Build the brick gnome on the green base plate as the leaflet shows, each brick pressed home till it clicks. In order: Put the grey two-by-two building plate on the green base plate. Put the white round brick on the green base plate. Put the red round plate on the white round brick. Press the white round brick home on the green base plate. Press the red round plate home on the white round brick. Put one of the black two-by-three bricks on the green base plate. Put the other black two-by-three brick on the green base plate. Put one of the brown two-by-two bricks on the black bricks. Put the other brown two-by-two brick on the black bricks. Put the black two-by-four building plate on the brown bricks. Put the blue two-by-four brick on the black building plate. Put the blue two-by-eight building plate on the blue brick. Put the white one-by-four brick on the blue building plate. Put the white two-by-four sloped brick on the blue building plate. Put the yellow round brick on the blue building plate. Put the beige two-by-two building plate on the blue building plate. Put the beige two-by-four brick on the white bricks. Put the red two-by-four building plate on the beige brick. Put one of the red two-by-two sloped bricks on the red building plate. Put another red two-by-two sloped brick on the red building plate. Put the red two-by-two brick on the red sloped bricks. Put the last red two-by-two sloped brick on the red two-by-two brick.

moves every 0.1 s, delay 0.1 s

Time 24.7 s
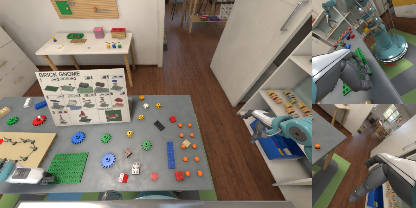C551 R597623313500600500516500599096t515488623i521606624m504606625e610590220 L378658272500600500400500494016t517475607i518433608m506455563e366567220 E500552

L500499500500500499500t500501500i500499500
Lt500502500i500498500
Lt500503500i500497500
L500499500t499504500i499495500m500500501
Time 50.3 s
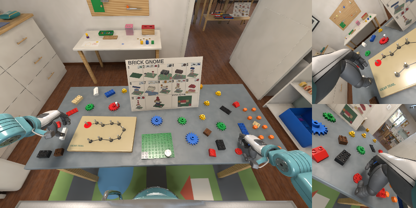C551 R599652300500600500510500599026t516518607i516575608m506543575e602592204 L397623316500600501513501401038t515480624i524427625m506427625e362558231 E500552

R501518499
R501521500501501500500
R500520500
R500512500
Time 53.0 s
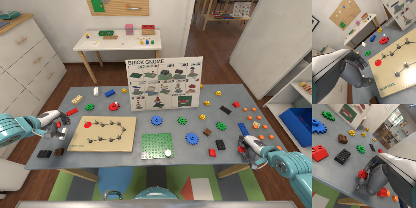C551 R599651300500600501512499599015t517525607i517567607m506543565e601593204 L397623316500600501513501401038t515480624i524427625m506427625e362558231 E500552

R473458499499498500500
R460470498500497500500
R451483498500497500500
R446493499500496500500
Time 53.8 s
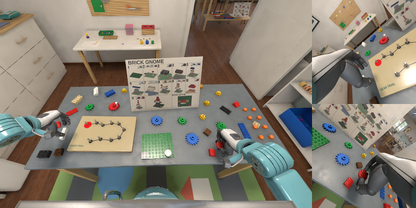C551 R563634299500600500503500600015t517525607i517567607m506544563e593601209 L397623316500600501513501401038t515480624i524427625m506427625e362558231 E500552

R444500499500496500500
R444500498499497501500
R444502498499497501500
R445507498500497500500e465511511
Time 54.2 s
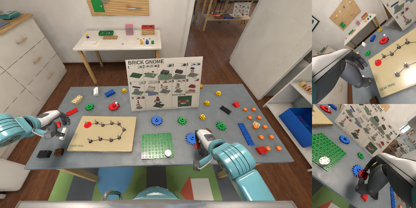C551 R539635298500600500499500600015t517525607i517567607m506544563e578609215 L397623316500600501513501401038t515480624i524427625m506427625e362558231 E500552

R449514498500497500500e478507514
R463525499500497501500e491503509
R478533499e497501500
R491532499e501499496
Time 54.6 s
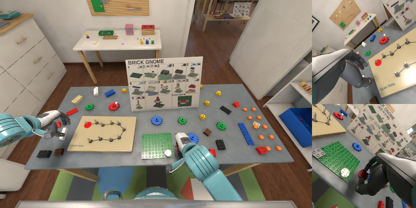C551 R520642298500600500494500600015t517525607i517567607m506544563e567613219 L397623316500600501513501401038t515480624i524427625m506427625e362558231 E500552

R498524499
R501513500
R501505500
R500501500
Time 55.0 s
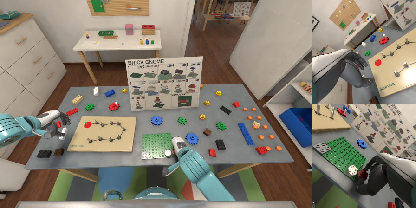C551 R519651298500600500494500600015t517525607i517567607m506544563e568612218 L397623316500600501513501401038t515480624i524427625m506427625e362558231 E500552

hold
hold
R500501501500499499500
R501502501500498499500
R501502501
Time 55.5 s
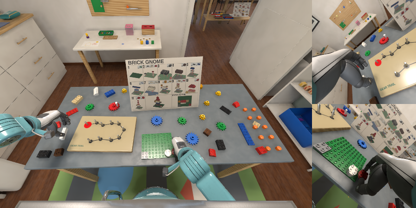C551 R519651298500600500493500600015t517525607i517567607m506544563e568612218 L397623316500600501513501401038t515480624i524427625m506427625e362558231 E500552

hold
R500500500
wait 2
R500501500
R500502500
R500502500
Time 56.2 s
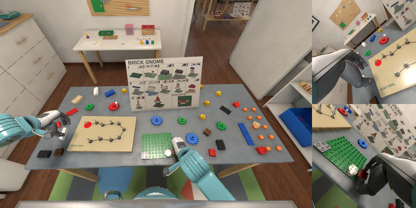C551 R519652298500600500492500600015t517525607i517567607m506544563e568612218 L397623316500600501513501401038t515480624i524427625m506427625e362558231 E500552

R500502500
R500502500
R500502500
R500502501
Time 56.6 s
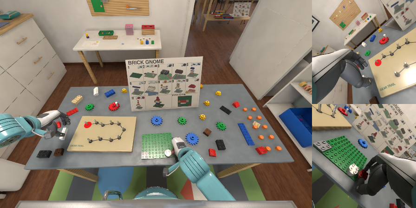C551 R519653298500600500493500600015t517525607i517567607m506544563e568612218 L397623316500600501513501401038t515480624i524427625m506427625e362558231 E500552

R501503502
R501503501
R500503499
hold
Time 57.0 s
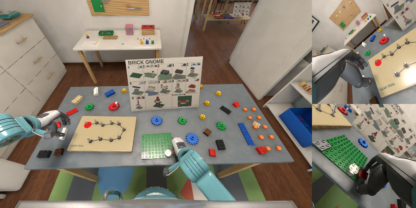C551 R519654299500600500493500600015t517525607i517567607m506544563e568612219 L397623316500600501513501401038t515480624i524427625m506427625e362558231 E500552

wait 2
R500499500
hold
R501499502
R502500504500501500500
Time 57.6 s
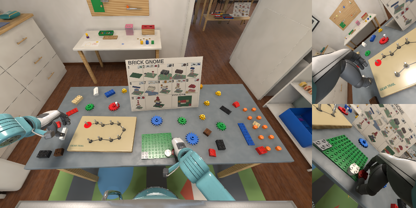C551 R519654298500600500492500600015t517525607i517567607m506544563e568612218 L397623316500600501513501401038t515480624i524427625m506427625e362558231 E500552

R502502504
R501503502
R500502501
R501501501
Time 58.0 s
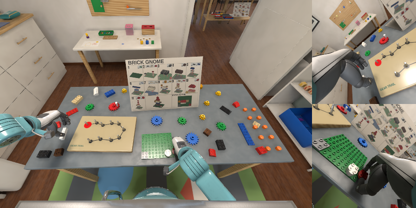C551 R520654300500600500493500600015t517525607i517567607m506544563e568612219 L397623316500600501513501401038t515480624i524427625m506427625e362558231 E500552

hold
R500500500
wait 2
Rt500502499i500497499
Rt499500500i500499500
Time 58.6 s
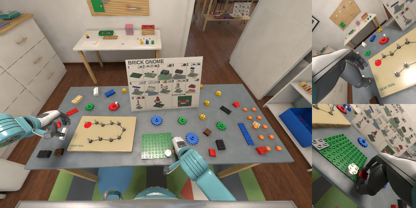C551 R520655300500600500493500600015t517525607i517567607m506544563e568612219 L397623316500600501513501401038t515480624i524427625m506427625e362558231 E500552

Rt500499500i500501500
Rt500498500i500502500
Rt500497500i500503500
R501498500t500496500i500505500m500500502
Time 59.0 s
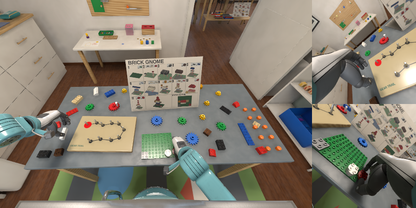C551 R520655300500600500493500600018t517524607i517568607m506544563e568612219 L397623316500600501513501401038t515480624i524427625m506427625e362558231 E500552

R501490500t499496500i499505500m500499506
R500484500t501504499i500497500m500499511
R499488499
R498497498
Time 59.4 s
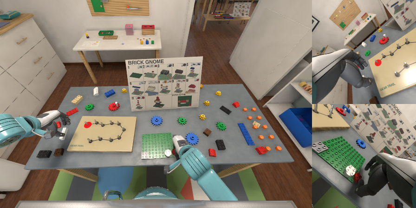C551 R520650300500600500493500600019t517523607i517570608m506543572e568613219 L397623316500600501513501401038t515480624i524427625m506427625e362558231 E500552

R498501497t500503500i500495500
R498501497t500503500i500495500
R499501498i501495500
Rt500503500i500495500
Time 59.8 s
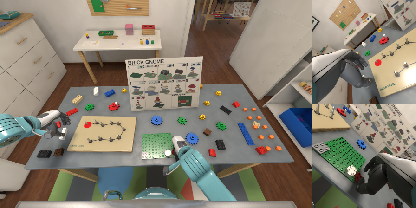C551 R519650299500600500493500600011t517527606i518564608m506543574e568613219 L397623316500600501513501401038t515480624i524427625m506427625e362558231 E500552

R500501500t500503500i500495500
Rt500503500i500495500
Rt500503500
Rt500503500i500498500
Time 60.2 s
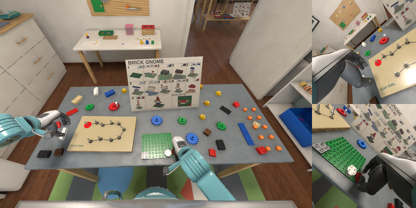C551 R519651299500600500493500600005t517531606i518558608m506543574e568612219 L397623316500600501513501401038t515480624i524427625m506427625e362558231 E500552

Rt500504500
Rt500504500i500499500
R500502499t500502500
R500505499t501500499i501497499m500500499
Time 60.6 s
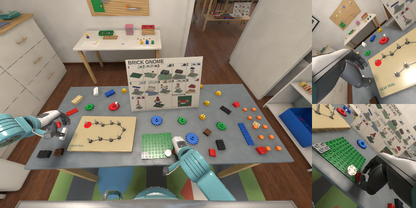C551 R519651299500600500493500600000t517536606i518557608m506543574e568612219 L397623316500600501513501401038t515480624i524427625m506427625e362558231 E500552

R501507499t500499500i500499500m500501500
R501507499i500499500
R501507499t500503499i500498499m500500498
R501507499t500502500i500501500m499500500
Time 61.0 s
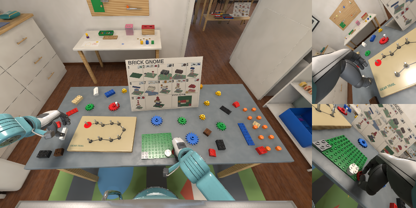C551 R519653298500600500493500600000t517535606i519556608m507544574e568612218 L397623316500600501513501401038t515480624i524427625m506427625e362558231 E500552

R501507499m500500501
R500507499
R500507499
R500508498
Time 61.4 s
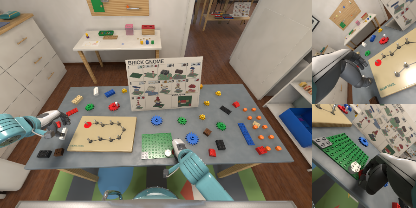C551 R520656298500600500493500600000t518537606i519556607m506544574e568612217 L397623316500600501513501401038t515480624i524427625m506427625e362558231 E500552

R501508498
hold
R500508498t500503499i500499500m500500497
hold
Rm500500497
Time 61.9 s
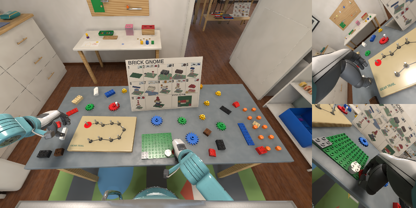C551 R520656298500600501494499600000t518537605i519556606m507544574e569612217 L397623316500600501513501401038t515480624i524427625m506427625e362558231 E500552

R501508498m500500497
R501511498m500500497
R501513498
R501515497i500499502m500500497
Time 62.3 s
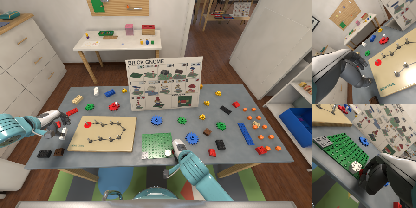C551 R520657298499600501493499600000t517538604i519555604m507544570e569612217 L397623316500600501513501401038t515480624i524427625m506427625e362558231 E500552

R501516497
R502516497m500500497
R502517497
hold
hold
